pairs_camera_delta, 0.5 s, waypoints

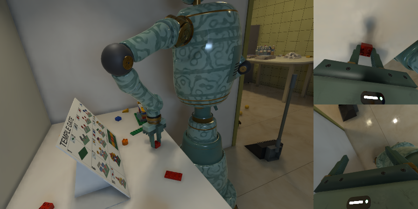R 454 10 1270, 52 77 37, 8 39 -92, 110. L -4 190 779, 7 93 36, 72 -30 63, 30. Base. Camera 1240, -8 -93 -37

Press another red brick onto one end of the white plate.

R: position x=+0 y=-1 z=+0 rotation rx=+0.0 ry=+0.3 rz=-0.1 | L: position x=-35 y=-68 z=+16 rotation rx=-0.1 ry=+0.4 rz=+0.2 grip=-30 | base forward=+0 left=+0 turn_left=+0.0
